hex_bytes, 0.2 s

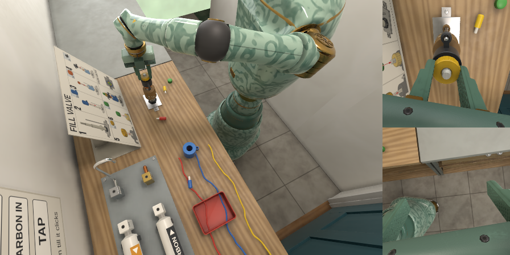R -29 431 982, -39 90 -19, -50 -4 86, 110. L -188 545 528, 0 100 0, 98 0 20, 32. Base. Camera 725, 0 88 47, 100 -1 0

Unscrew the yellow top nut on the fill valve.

8008008008008008000007FF7FF8007EF81180A987800800800
